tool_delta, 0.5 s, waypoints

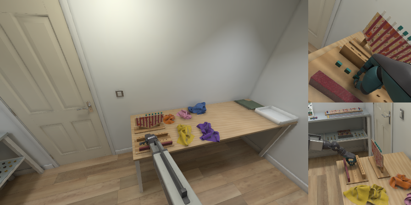R -66 866 671, -1 100 7, -24 -7 97, 0, tips 15 35 122, 16 63 122, 7 37 87, -9 32 78, -18 32 70. Base. Camera 1694, 0 51 86, 100 0 0

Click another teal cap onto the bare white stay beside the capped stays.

R500498500t500507500i499502500m500500500r500500500l500500500 B500500500
